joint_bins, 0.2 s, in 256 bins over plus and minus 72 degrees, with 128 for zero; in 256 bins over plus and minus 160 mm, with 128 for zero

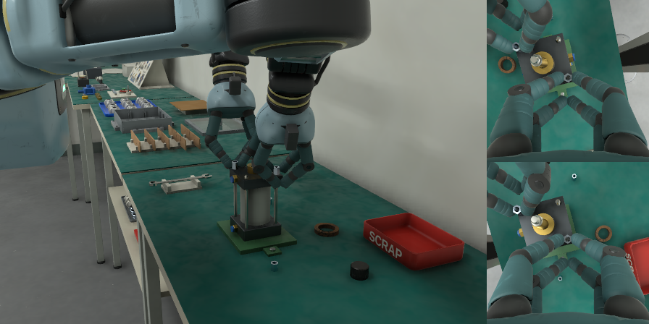R joints 103 50 -109 119 97 -54 80, 429 -73 123, 11 41 -91, 97 -25 0, 7, tips 19 -12 130, 19 12 132, -19 7 129, -19 -7 129. L joints 104 36 -108 114 -71 58 -124, 387 17 123, -9 -36 -93, -97 25 0, 8, tips 19 12 131, 19 -12 130, -19 -7 129, -19 6 129. Torso joints 657. Base. Camera 120 -714 359, 35 89 -29, 93 -36 -1

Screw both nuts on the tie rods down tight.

120 119 136 107 148 112 72 32 128 126 128 128 131 128 128 130 128 128 126 128 138 128 120 143 106 119 192 35 128 130 128 128 125 128 128 126 128 128 131 128 128 128 128 128
